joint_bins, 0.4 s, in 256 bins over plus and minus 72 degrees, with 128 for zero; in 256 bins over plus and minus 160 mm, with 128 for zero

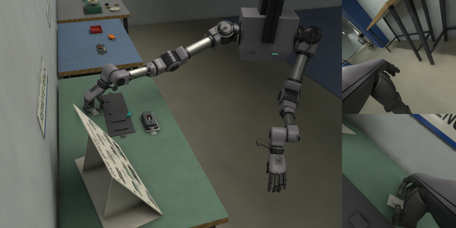R joints 50 54 30 24 -52 13, 459 -863 806, 5 -6 -100, 57 -82 8, 11, tips 16 28 108, 22 64 109, 5 43 74, -11 40 67, -27 38 60. L joints 27 -14 65 163 55 -172, 623 27 596, 0 0 -100, -100 -1 0, 96, tips 15 12 123, 26 -105 124, 5 -106 125, -16 -106 122, -40 -102 103. Torso joints 277. Base. Camera 1681 -324 1673, -82 -10 -57, -12 99 0

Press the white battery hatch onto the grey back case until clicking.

127 128 128 128 129 128 29 128 128 128 128 128 128 128 128 128 128 128 128 128 128 128 128 128 128 128 128 128 255 128 128 128 128 128 128 128 128 128 128 128 128 128 128 128 128 128 128 128
